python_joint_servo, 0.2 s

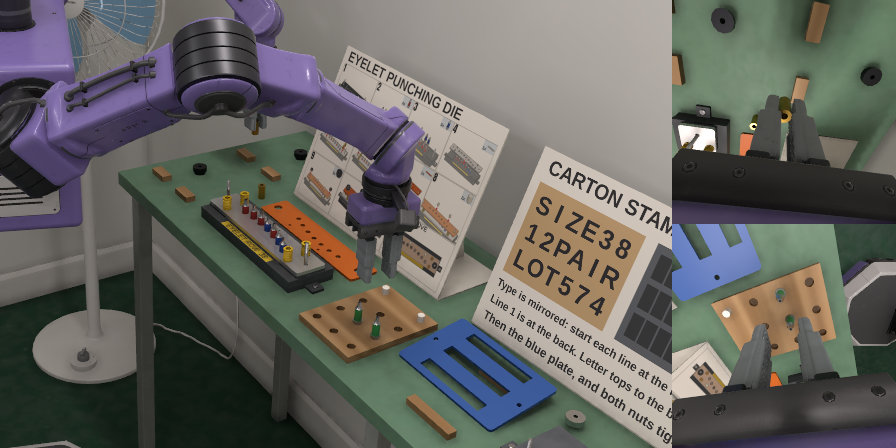R joints 133 32 27 94 -31 -68 -52, 540 -260 128, 0 0 -100, -98 -18 0, 30. L joints 147 27 6 109 -25 -52 -36, 479 307 118, 0 1 -100, 94 33 1, 13. Torso joints 709. Base. Camera 80 -1436 902, 28 83 -49, 96 -27 8
right.servo_j([2.321, 0.551, 0.468, 1.642, -0.547, -1.185, -0.908])
right.gripper.move(0.030)
left.servo_j([2.573, 0.467, 0.111, 1.901, -0.444, -0.910, -0.636])
left.gripper.move(0.013)
torso.move(0.709)
base.move(0.000, 0.000, 0.000)

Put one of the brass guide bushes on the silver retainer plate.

right.servo_j([2.321, 0.552, 0.467, 1.642, -0.548, -1.183, -0.908])
left.servo_j([2.616, 0.352, 0.182, 2.045, -0.425, -0.823, -0.519])
left.gripper.move(0.008)
